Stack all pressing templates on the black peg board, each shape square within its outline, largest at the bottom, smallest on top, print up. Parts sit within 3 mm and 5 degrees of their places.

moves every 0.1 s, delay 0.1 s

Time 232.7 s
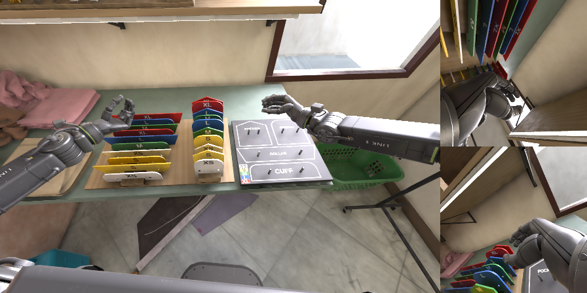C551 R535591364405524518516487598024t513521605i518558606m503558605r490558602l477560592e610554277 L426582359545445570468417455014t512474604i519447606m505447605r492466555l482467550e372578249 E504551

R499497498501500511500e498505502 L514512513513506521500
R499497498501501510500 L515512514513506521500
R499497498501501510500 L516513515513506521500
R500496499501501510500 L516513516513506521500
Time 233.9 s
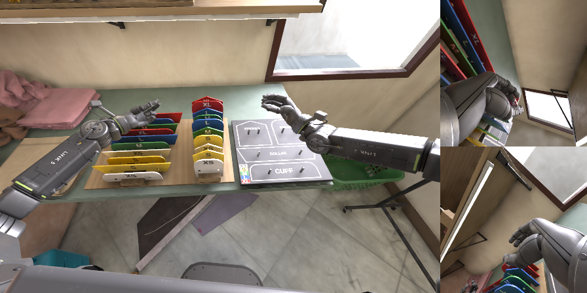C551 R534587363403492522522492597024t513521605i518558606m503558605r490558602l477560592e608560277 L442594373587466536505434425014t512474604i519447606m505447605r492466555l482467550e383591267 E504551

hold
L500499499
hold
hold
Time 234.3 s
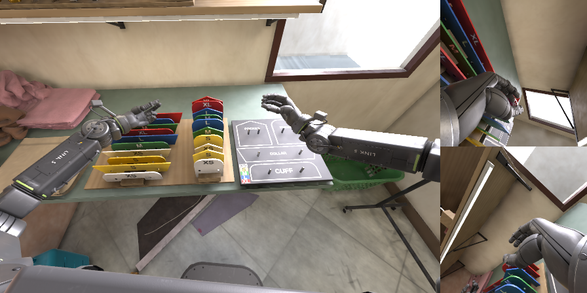C551 R534587363403492522522492597024t513521605i518558606m503558605r490558602l477560592e608560277 L442594373587467536506434425014t512474604i519447606m505447605r492466555l482467550e383590268 E504551

hold
R500498497 L500498497
hold
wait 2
R500499499 L500499499
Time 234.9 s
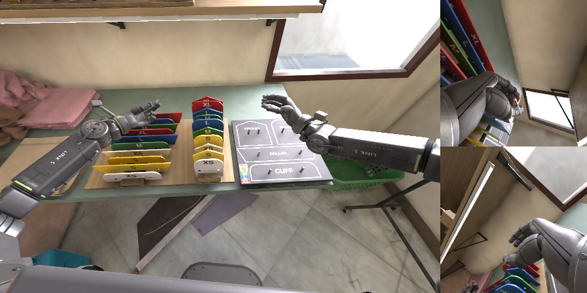C551 R534586363403492522522492597024t513521605i518558606m503558605r490558602l477560592e609560277 L442594373587467536506434425014t512474604i519447606m505447605r492466555l482467550e383590267 E504551

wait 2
R500499499501500504500 L506502505504502507500
R500498499501501507500 L513504512508505514500
R500498499500502509500 L519505518511507519500
R501498499500502510500 L522504520512507521500
R501499499500502510500 L522502520512507521500
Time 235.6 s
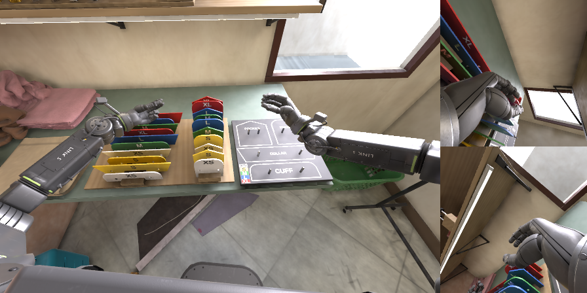C551 R534586363404486523524493597024t513521605i518558606m503558605r490558602l477560592e608562278 L445595376592474530510441420014t512474604i519447606m505447605r492466555l482467550e386591272 E504551

R501499498500502510500e496506503 L522499520512507521500
R501499498500502510500 L522497520511507521500
R502500499500503510500 L522496520511507522500
R503500499500503511500 L522494520511508522500
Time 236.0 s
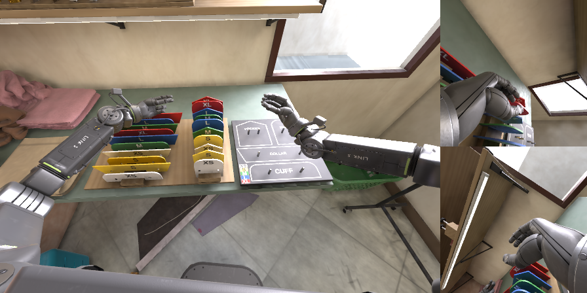C551 R534586363407474525527496596024t513521605i518558606m503558605r490558602l477560592e607565278 L454597383598496519515457411014t512474604i519447606m505447605r492466555l482467550e393590283 E504551

R503501499500503510500 L522492520511508522500
R503501499500503510500 L523490519510508522500
R502500499500503510500 L524490519510508522500
R501500499500503509500 L524490519510508522500
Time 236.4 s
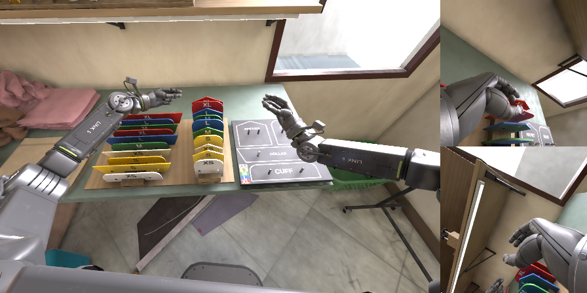C551 R535586363411465528530499595024t513521605i518558606m503558605r490558602l477560592e606567278 L460596389598515511515471405014t512474604i519447606m505447605r492466555l482467550e398587290 E504551

R501499499500503509500 L524492520511508522500
R500499500500502508500 L525495520511508521500
R499498500500502507500 L526500520510508521500
R497498500499502506500 L527509518510507520500
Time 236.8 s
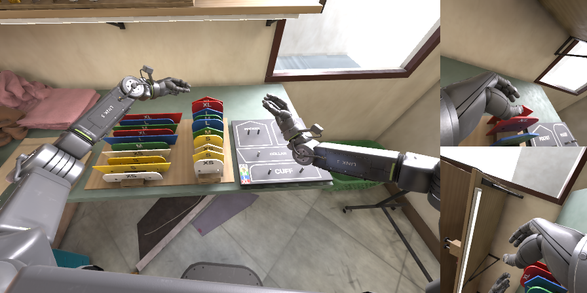C551 R536585364416455531533502594024t513521605i518558606m503558605r490558602l477560592e605571279 L469594396591540505510488401014t512474604i519447606m505447605r492466555l482467550e408580301 E504551

R495497501 L526518516509506518500
R495496501500501503500 L521523511506504513500
R495496501 L515523506504502508500
R496497500 L508516502
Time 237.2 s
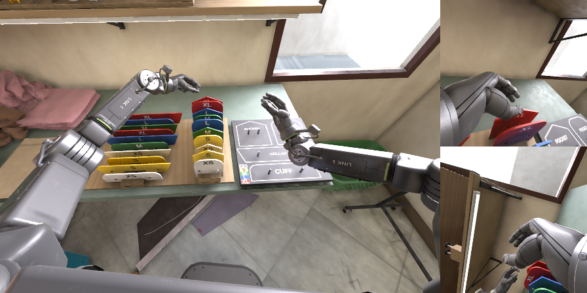C551 R535585364419452532535505594024t513521605i518558606m503558605r490558602l477560592e604572279 L476599401583555503505498400014t512474604i519447606m505447605r492466555l482467550e416579305 E504551

hold
hold
hold
hold
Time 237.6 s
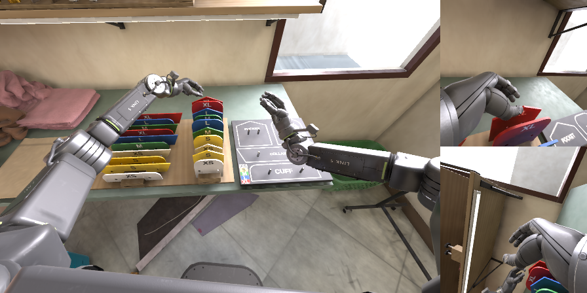C551 R534584364419451532535504594024t513521605i518558606m503558605r490558602l477560592e603572280 L478604402581558504504500400014t512474604i519447606m505447605r492466555l482467550e418580306 E504551

L502506499
R499499500 L505512500
R499499500500500501500 L508518500
R498500500 L509520500t500498500i501504500m500503500
R498500500 L511517500t500495500i501506500m500505500
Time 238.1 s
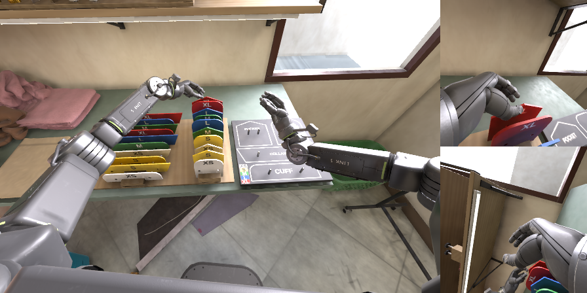C551 R534584365419451532535505594024t513521605i518558606m503558605r490558602l477560592e603572280 L480608403582558503504500400014t512474604i519447606m505447605r492466555l482467550e422582306 E504551

R497500500500499501500 L510514499i500506500m500505500
R497500501 L508508499t500496500i500507500m500506500
R497500501 Lt500496500i500506500m500506500
R497500501501500501500 Lt500501500m500506500
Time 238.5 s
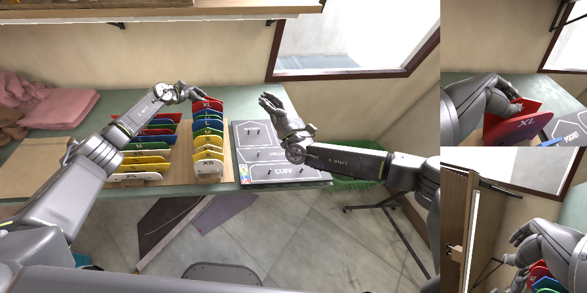C551 R533584365420450532534505594024t513521605i518558606m503558605r490558602l477560592e602573281 L483612403581558504504500400003t512470604i520454606m505454606r492467554l482467550e424583307 E504551

R496500502 Lt501490496i498506497m500504497
R496501502501499501500 Lt503475488i496512494m499509493r500499498l500500498
R496500502500499501500 Lt505463478i495516490m498514489r500500498l501500498
R496500502500499502500 Lt505463478i496516491r500500498
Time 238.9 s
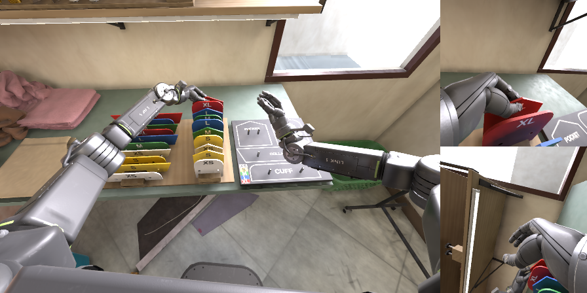C551 R532585366420449531534504594024t513521605i518558606m503558605r490558602l477560592e601573282 L483612403581558504504500400000t513469604i520458605m505457604r492466554l482467550e425583307 E504551

R495500503 L500499498t505463477i495518490m498514491r500500498l501499498
R495501503500499502500 L500493498t505464478r500500498
R494501503 L500484498r500500498l500500498
R495500502501499502500 L499471498500500500500t504471484i496515492m498512493r500500498l500500498
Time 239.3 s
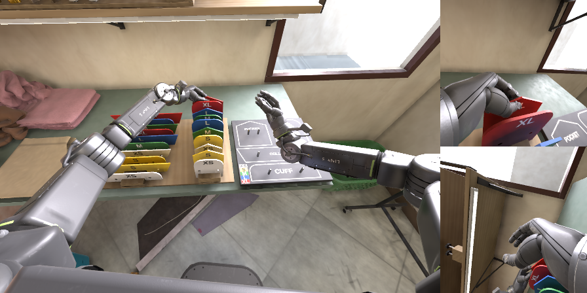C551 R531585367421447530533505594024t513521605i518558606m503558605r490558602l477560592e599574283 L483612403581558504504500400000t513467604i520457605m506457604r492466551l483466547e424583307 E504551

R495500502 L495461497t503474487i496514494m498510495r500500498
R495500502 L482457497t503472486i496515493m498511494r500500498l500500498
R495500502500500501500 L469460496t504469483i496517492m498513493r500499498
R495500502500500501500 L457463496500500499500t505466480i496519490m497515491l500499498
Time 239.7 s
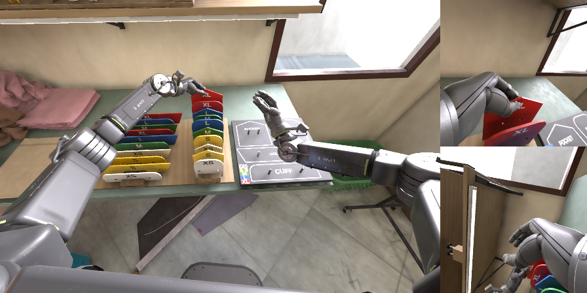C551 R529585368421446529532505595024t513521605i518558606m503558605r490558602l477560592e597575284 L481602403581558504505500400000t513467604i519456606m506456605r492466549l482466545e420579307 E504551

R496500502500499501500e493499506 L452464495501500497500t505465478i495520489m497516490
R496500501500499501500 L464455493503500493500r499499499
R497500501501499501500 L482447492505499487500
R497500501 L507442490507498482500
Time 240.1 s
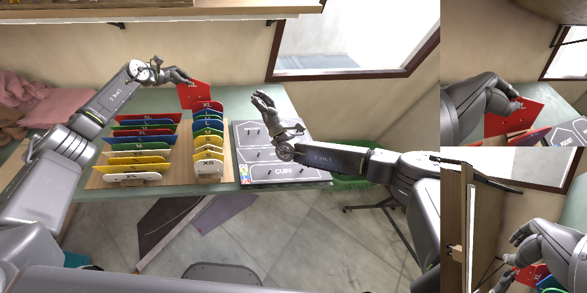C551 R528586369422445528531505595024t513521605i518558606m503558605r490558602l477560592e596575286 L468590402583556505505501400000t512467604i520457606m505456605r492465547l482465543e411575305 E504551

R498500501500500501500 L526444490507497479500i494518490r500499500
R498500501500500501500 L538450488505498477500
L542457485502500476500
R499500500500500501500 L541466482497502476500
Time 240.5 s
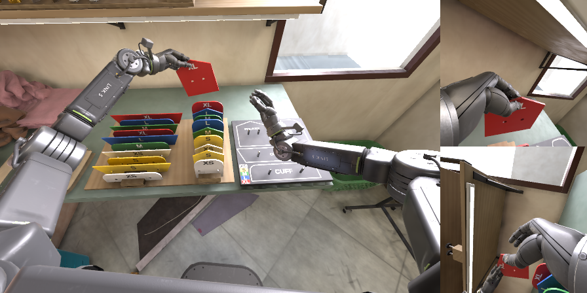C551 R527586370422444528530505595024t513521605i518558606m503558605r490558602l477560592e594576287 L473571400592537510509506401000t512467604i521457605m505456605r491464547l482465543e408575303 E504551

R498500500 L538474479493504477500e507506502
L534481478490505478500
L531486477489506479500
R499499499 L528491476488507480500
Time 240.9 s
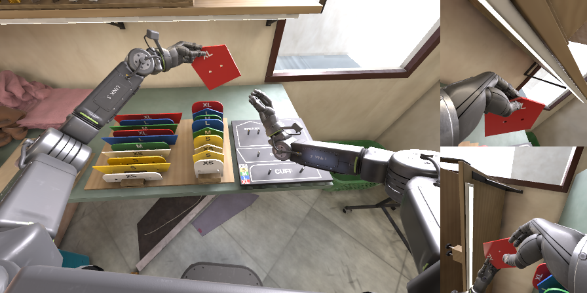C551 R526586370423443528530505595024t513521605i518558606m503558605r490558602l477560592e594576287 L487560393599509505505496400000t512467604i521457605m505456605r492464547l482465543e410577303 E504551

L526493476487508481500
L523496478488508483500
L519497481489507486500
L514499485491506490500
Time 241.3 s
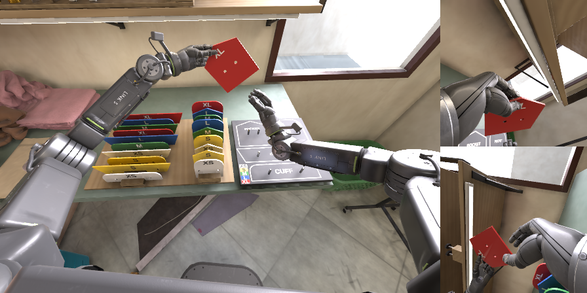C551 R526586370423443528530506595024t513521605i518558606m503558605r490558602l477560592e593576287 L494557386600491498496483401000t512467604i521457605m505456605r492464547l482465543e411580303 E504551

L510498489494504493500
L506499493496502496500
L503499496498501497500
hold
